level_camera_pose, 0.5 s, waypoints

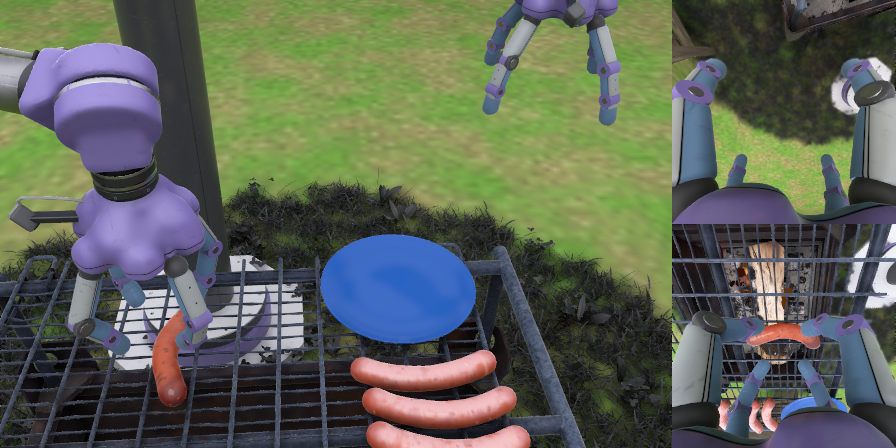R -198 549 514, 0 100 0, 68 0 74, 77, tips 0 -51 178, 46 0 177, 0 46 177, -46 0 177. L 309 452 889, 0 100 0, -83 0 -56, 195, tips 0 110 179, 110 0 179, 0 -110 179, -110 0 179. Camera 1377, 0 63 78, 100 0 0
R450637379500600500568500574077t500500500i500500500m500500500r500500500 L577613472500600500417500444195t500500500i500500500m500500500r500500500

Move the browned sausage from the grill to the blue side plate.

R450643379500600500568500574073t500506502i499500502m500499502r501500502
